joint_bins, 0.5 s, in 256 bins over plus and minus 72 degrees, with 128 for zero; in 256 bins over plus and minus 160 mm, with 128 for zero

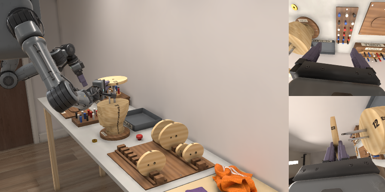R joints 19 43 -76 111 20 5 -57, 411 19 306, 57 82 -1, -1 -1 -100, 13. L joints -23 1 2 137 33 -94 -33, 336 300 260, 34 0 -94, 0 100 0, 94. Torso joints 609. Base. Camera 7 -1783 818, 30 90 -30, 94 -33 -4

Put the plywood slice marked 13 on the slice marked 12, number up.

124 122 127 117 133 136 126 1 128 128 128 128 128 128 128 255 128 128 128 128
